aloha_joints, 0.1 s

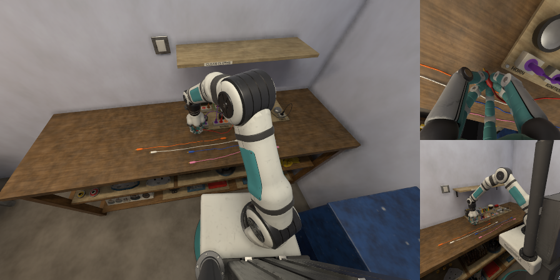R joints -26 33 96 -1 52 137, 567 247 52, 0 -2 -100, -33 -94 2, 13, tips 0 -19 146, 12 -4 149, 7 10 148, -7 9 148, -12 -4 149. Torso joints 587. Base. Camera 15 186 723, 58 -2 -81, -3 -100 0
[-0.460, 0.581, 1.667, -0.024, 0.907, 2.387, 0.08, 0.000, -0.019, 0.146, 0.012, -0.004, 0.149, 0.007, 0.010, 0.148, -0.007, 0.009, 0.148, -0.012, -0.004, 0.149, 0.587, 0.000, 0.000, 0.000]

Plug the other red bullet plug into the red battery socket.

[-0.460, 0.565, 1.663, -0.024, 0.929, 2.386, 0.00, 0.000, -0.008, 0.141, -0.009, 0.003, 0.136, -0.003, -0.003, 0.137, 0.003, -0.004, 0.137, 0.008, 0.003, 0.136, 0.587, 0.000, 0.000, 0.000]
